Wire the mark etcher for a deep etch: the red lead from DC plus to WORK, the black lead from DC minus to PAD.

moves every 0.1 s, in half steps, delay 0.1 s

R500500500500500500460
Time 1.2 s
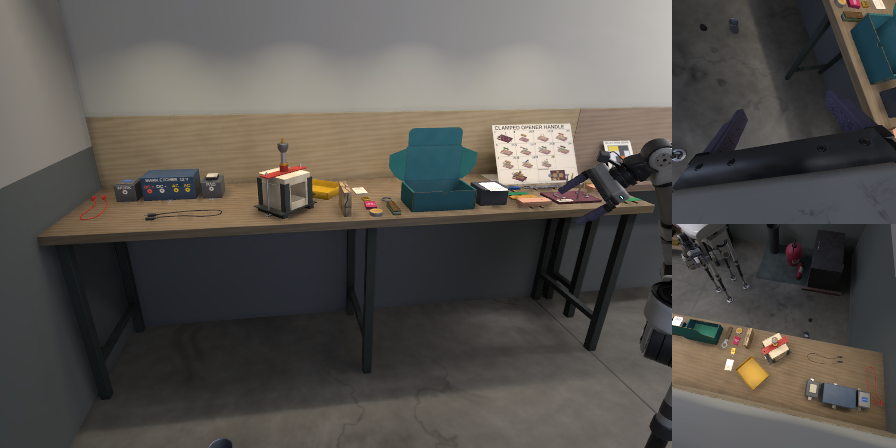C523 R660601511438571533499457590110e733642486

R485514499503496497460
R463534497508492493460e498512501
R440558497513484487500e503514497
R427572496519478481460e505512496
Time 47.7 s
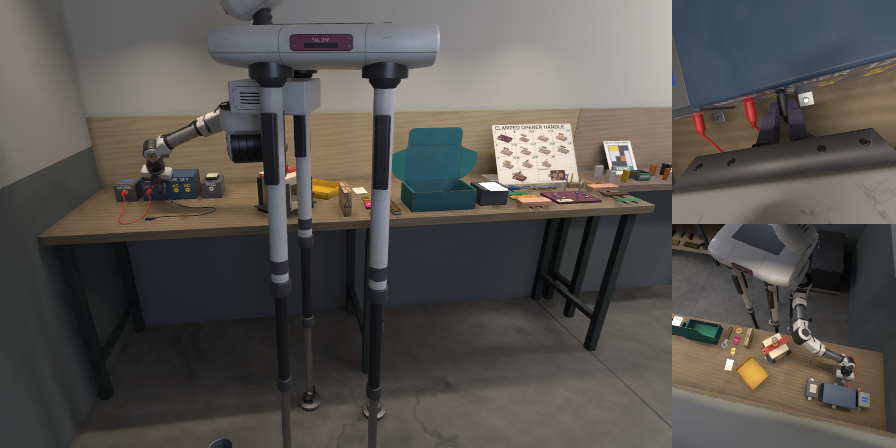C523 R312637656482587546598514512022e407552622

hold
R499496496
R501480479500498500500
R506462460500494500500
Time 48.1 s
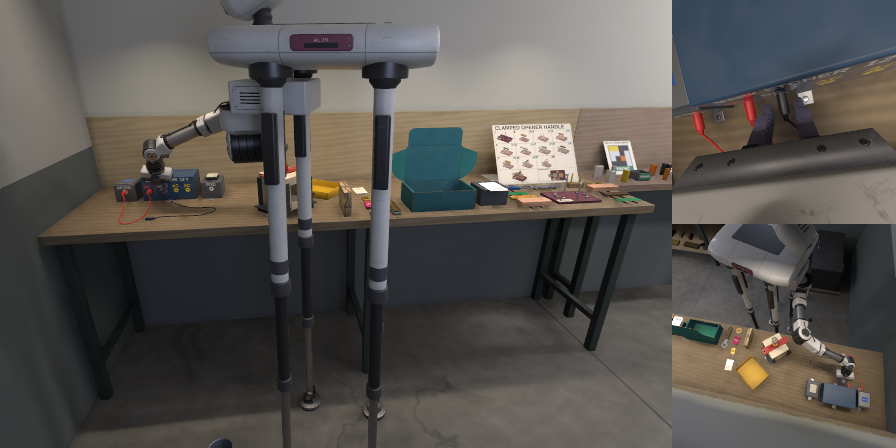C523 R312636655482587546598514512028e407551622

R510460453500480500500
R508468455501468497500e532462502
R510480459501462496500
R508486460501460496500
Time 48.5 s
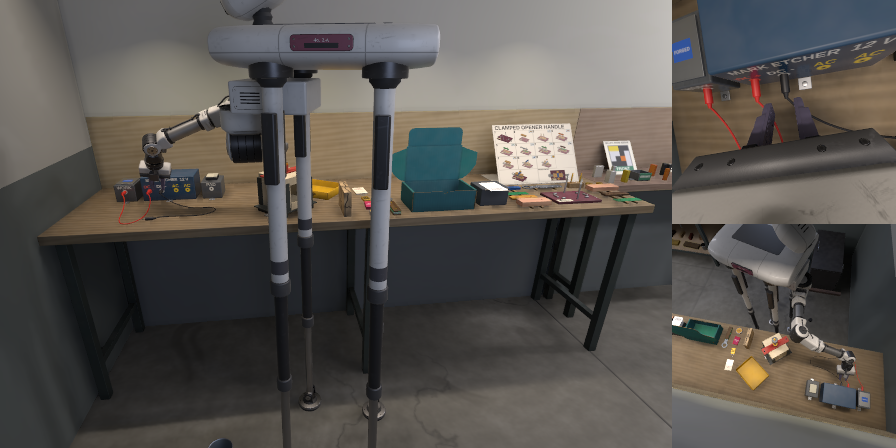C523 R313629646475587543595513528028e413544623

R510490459499460496500
R510490459501460496500
R512494458501460496500
R511496456501460497500
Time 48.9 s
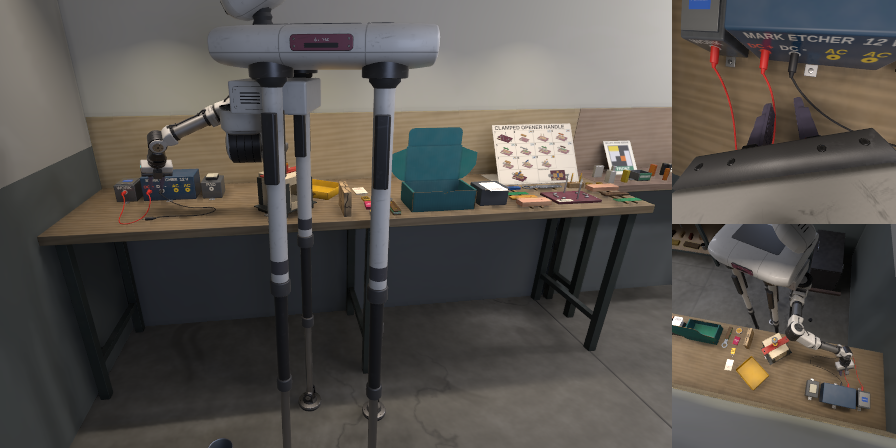C523 R316626636466588534582510556028e420542623

R509498457501460497500e525488500
R510500459501460497500e521488499
R512502458501460497500
R512504458501460497500
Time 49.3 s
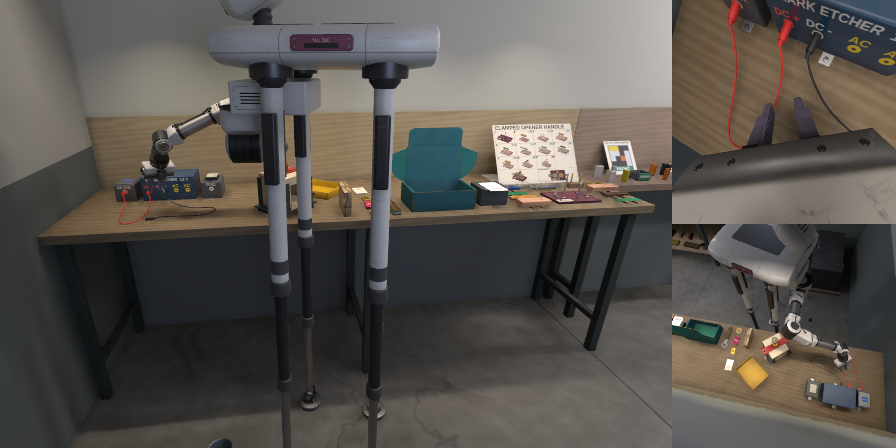C523 R318626628459588525563508577028e425539624

R511506456501460497500
R511506456503460497500
R511508456503460497500
R510508459502460499500
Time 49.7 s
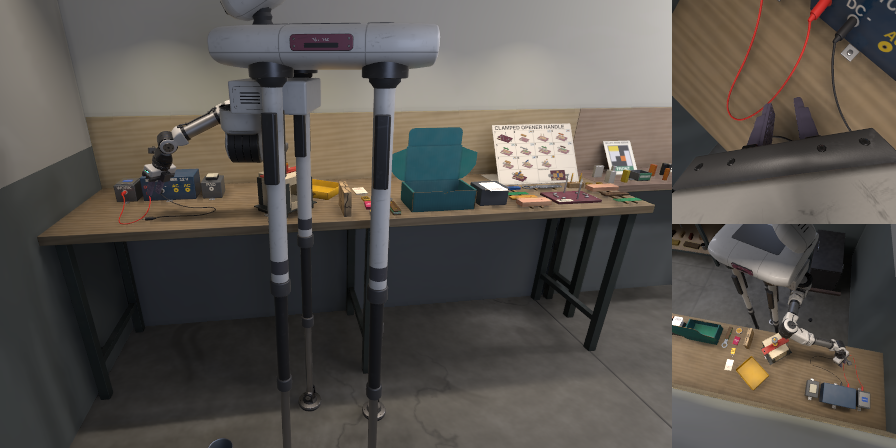C523 R320627620455588516542505591028e428539624

R510512461502460499500e511500501
R512514460504460499500
R510516459504460499500
R508518461502460499500
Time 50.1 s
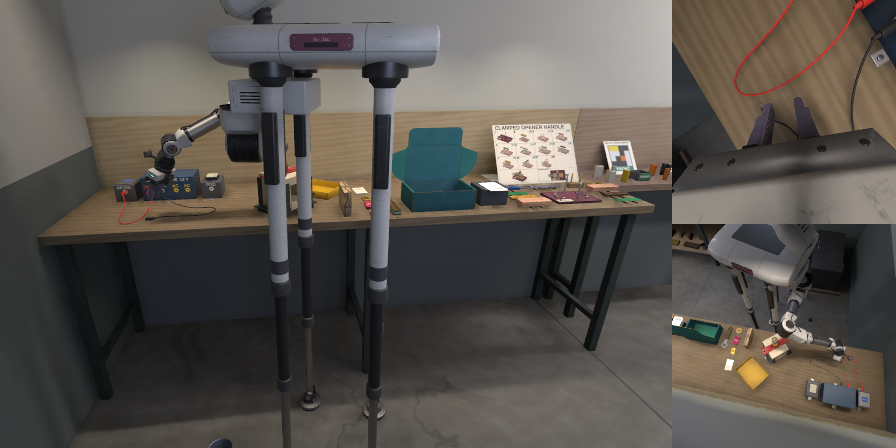C523 R322630611453588504515503599028e430540624

R510522465502460499500
R508526468504460499500
R506528475504468499500
R505524484502476499500
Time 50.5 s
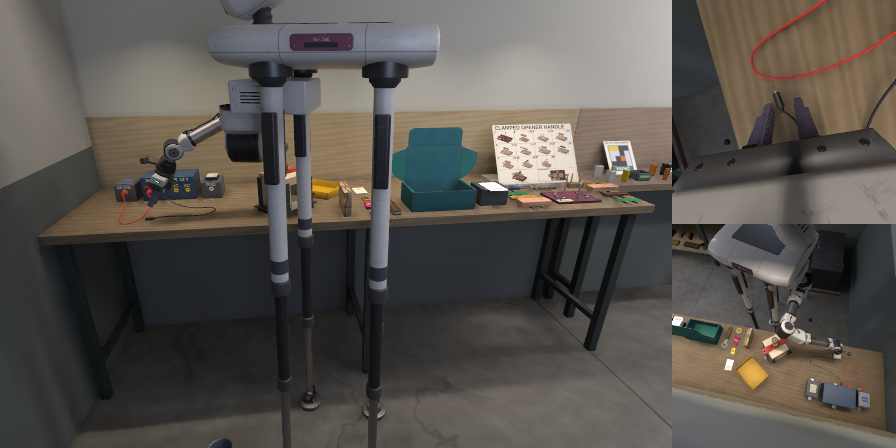C523 R324635604454589492484500599028e431544625

R504514492
R501504497500496500500
hold
hold
R494514500500498500500
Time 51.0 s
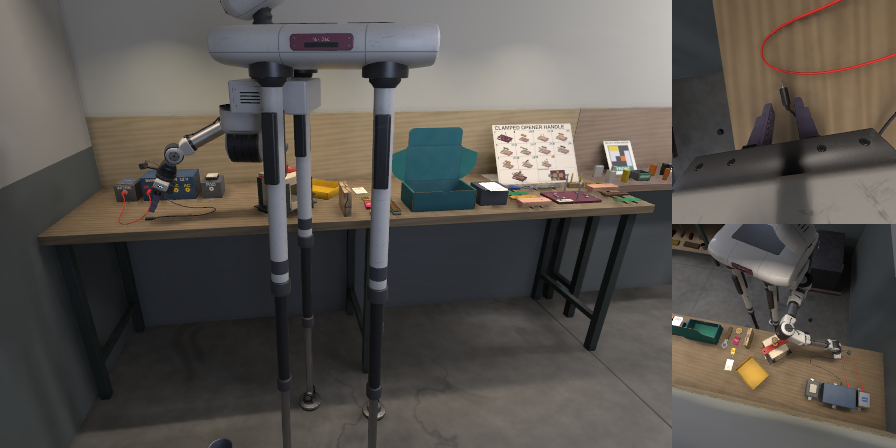C523 R324637603455589490479500598028e431546625

R487528500
R485536499500498500500e480522502
R487536498501498502500e482518502
R491528499
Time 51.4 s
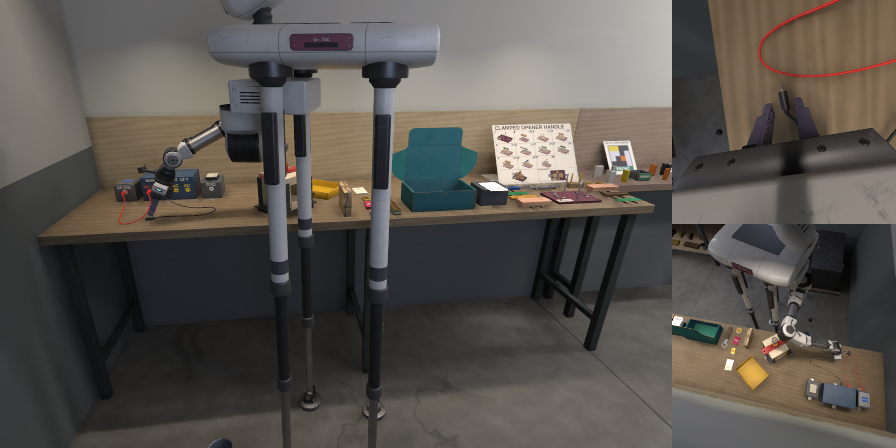C523 R322642603455589489478500597028e427550626

R495520497
R497512499
hold
hold
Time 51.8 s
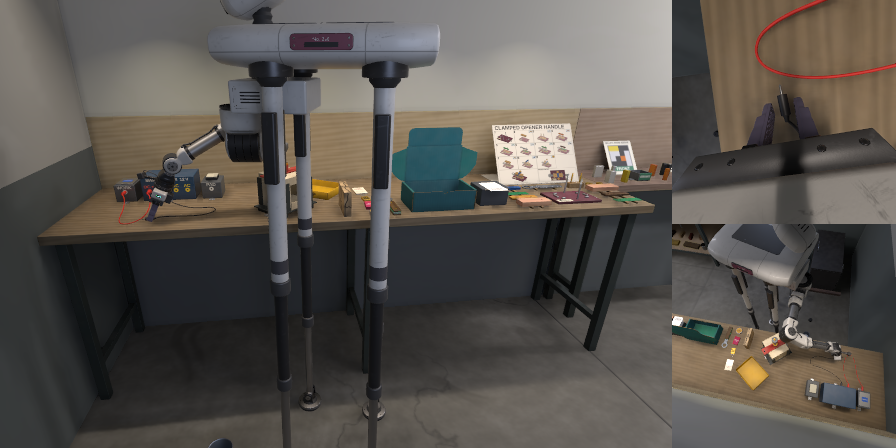C523 R321646602455588489477500597028e426552626

hold
R500500500500500500472
hold
hold
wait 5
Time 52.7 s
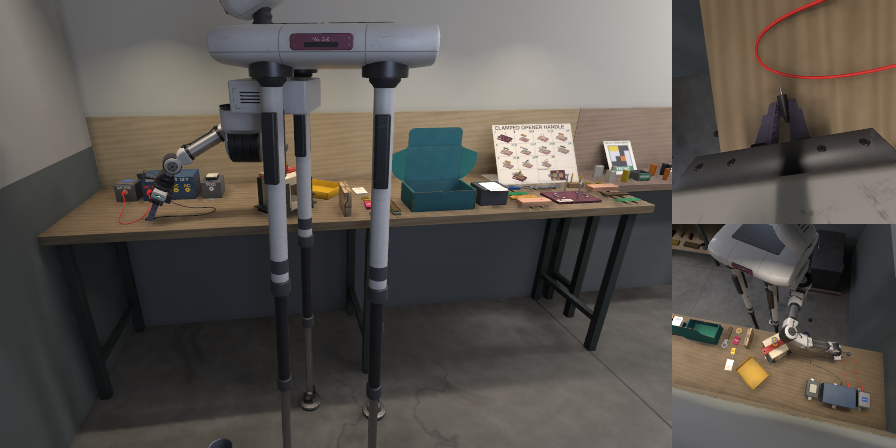C523 R321646602455588489477500597013e426552626

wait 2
R503486503500502500500
R509460510500506500500
R516444516500516500500
R524450522497528499500e527454493
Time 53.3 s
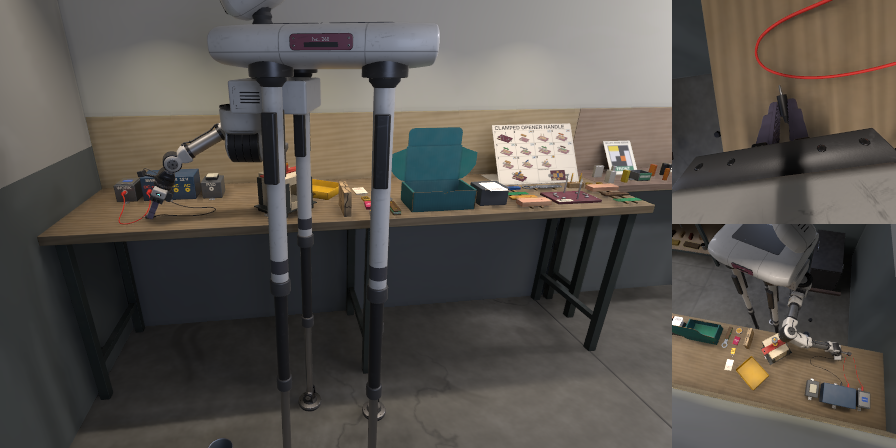C523 R323639604454588492482500598013e429548626

R530462526497536499500
R533472531497540499500
R537478534498540501500
R537484534498540501500
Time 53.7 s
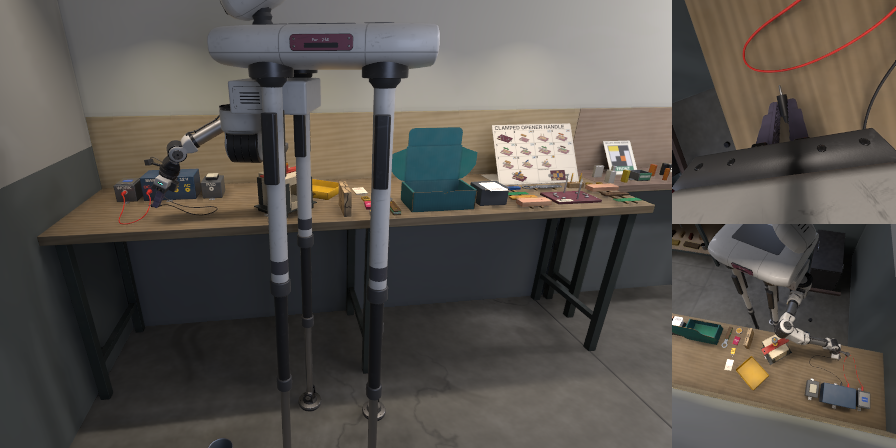C523 R328633609454589501506501600013e436541624

R537488536498540501500
R537492536498540501500
R537494536496538501500
R539496536498538501500e528494495
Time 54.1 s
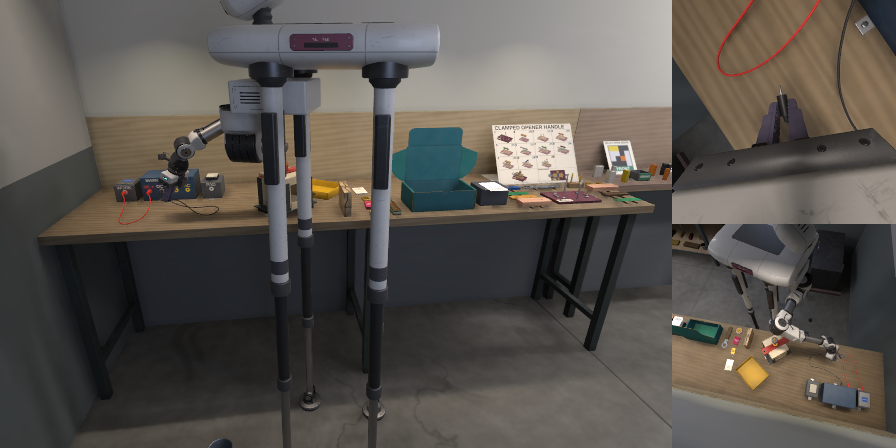C523 R337631618455588514536503593013e443540623

R540498538498540501500
R540498538498540501500
R538500538498540501500
R537500536498540501500
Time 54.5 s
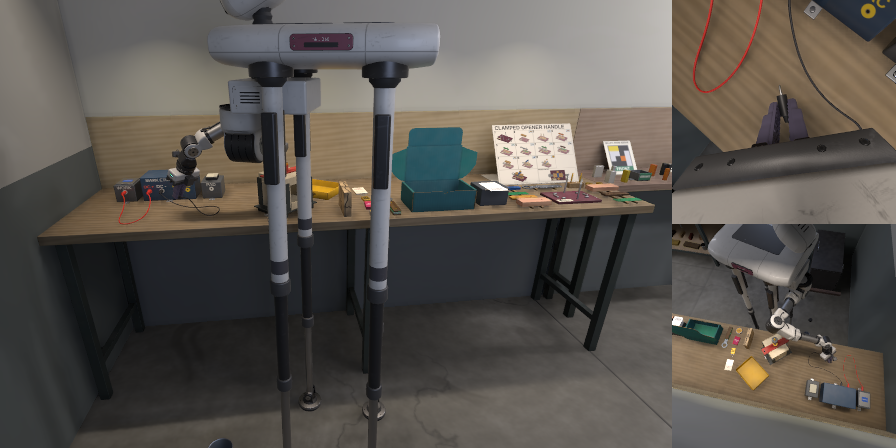C523 R345630625460588525561505579013e449540623

R537502536498540501500
R536502539498538501500
R536504541498538501500
R535504541500540500500
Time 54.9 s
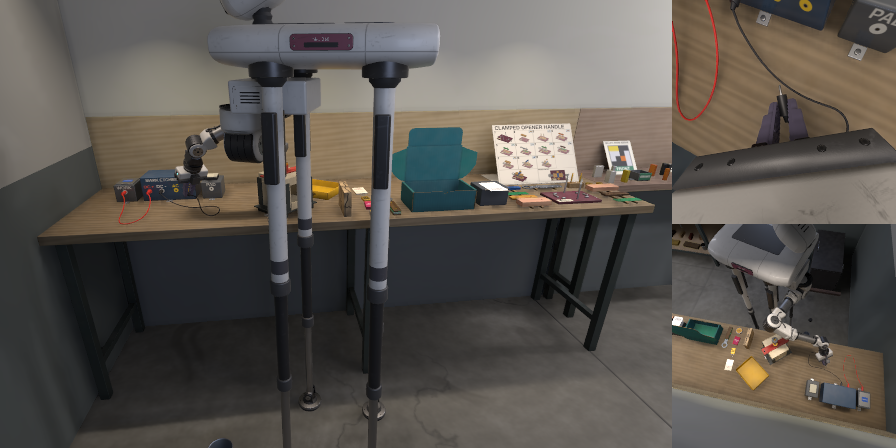C523 R352631632467588533578506562013e453541622

R535504541500540500500
R533506542501540502500
R531506543499540503500
R529508543499540503500e503508501
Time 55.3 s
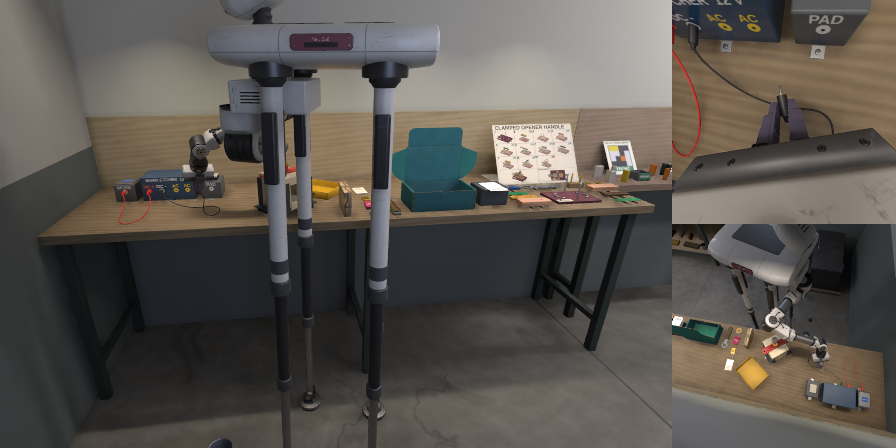C523 R359632642478588541594508534013e455544622

R526510546501534502500e496506501
R523516549500528500500
R516516548500518500500
R508514537500510500500
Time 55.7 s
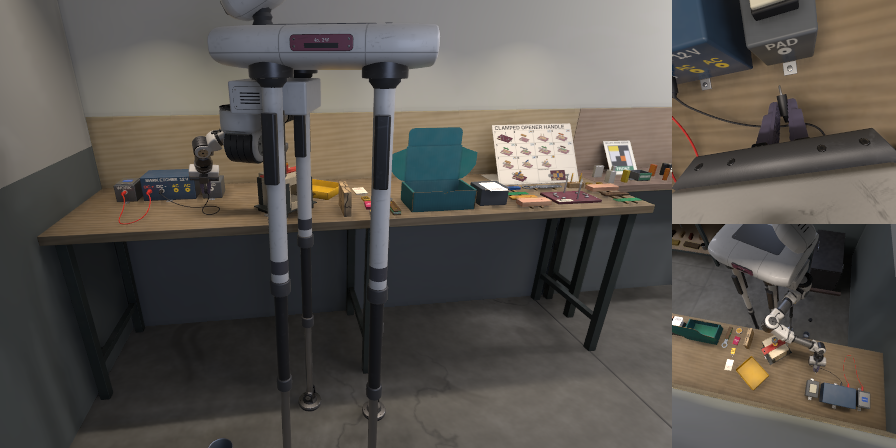C523 R364634650485588544598509515013e455546623

R501510523
R499504511
R499502504
hold
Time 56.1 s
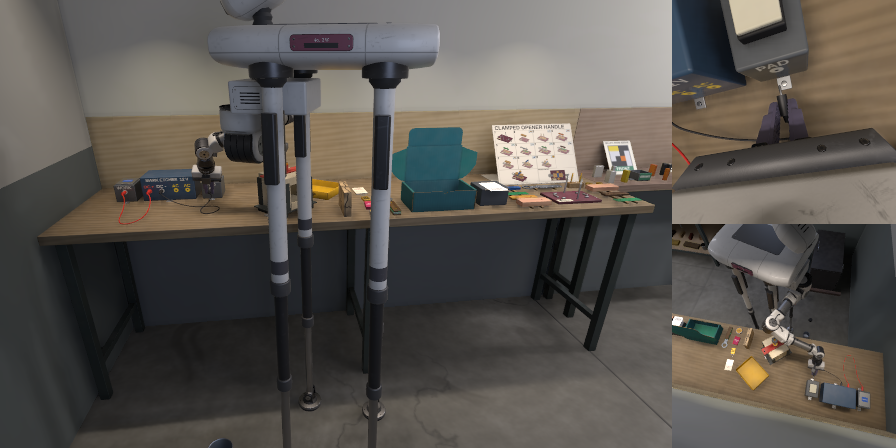C523 R364636654486588545599509513013e454547623

R500500500
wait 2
R498500513
R495500525500502500500
R496502527
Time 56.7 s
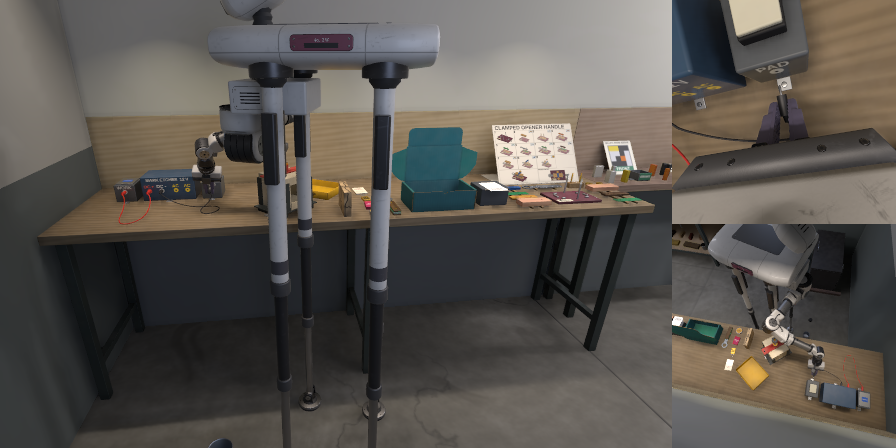C523 R364636656487588545599509513013e454548623

R497500522
R497500518
R498500520
R499498523503500501500
